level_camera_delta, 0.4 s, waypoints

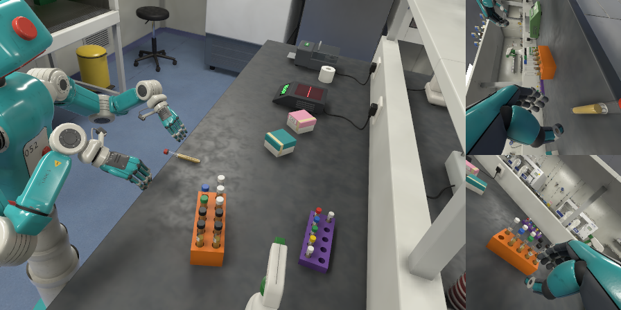R -148 501 522, 30 94 18, 95 -28 -15, 25, tips 10 13 82, 13 48 82, 3 48 83, -8 48 81, -18 50 72. L -104 597 824, 58 81 -1, -28 22 93, 33, tips 9 -9 82, 14 -52 83, 3 -52 82, -8 -53 80, -19 -54 72. Camera 684, 7 62 78, 99 -11 0

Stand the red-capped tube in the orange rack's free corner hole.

R500500500500500500499t500500500m499499501r500499500l500500500 L478512509519543476500t500500500i500500500m500500500r500500500l500500500
